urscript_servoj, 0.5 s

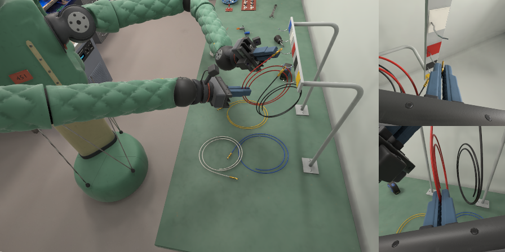R joints 109 -10 -114 81 3 -20 -72, 769 529 258, 43 86 -26, 90 -40 16, 2. L joints 29 84 -33 113 -61 -42 21, 787 604 373, 86 2 51, -45 -43 78, 5. Torso joints 598. Camera 1102 114 764, -54 30 -79, 60 79 -11
servoj([1.8950, -0.1749, -1.9955, 1.4180, 0.0446, -0.3431, -1.2546]) # right
rq_move(249) # right
servoj([0.5113, 1.4616, -0.5829, 1.9667, -1.0578, -0.7318, 0.3702]) # left
rq_move(244) # left
set_torso([0.598])

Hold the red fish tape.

servoj([1.8747, -0.1855, -1.9962, 1.3917, 0.0327, -0.3345, -1.2572]) # right
rq_move(255) # right
servoj([0.5057, 1.4471, -0.5850, 1.9462, -1.0863, -0.7277, 0.3895]) # left
rq_move(255) # left
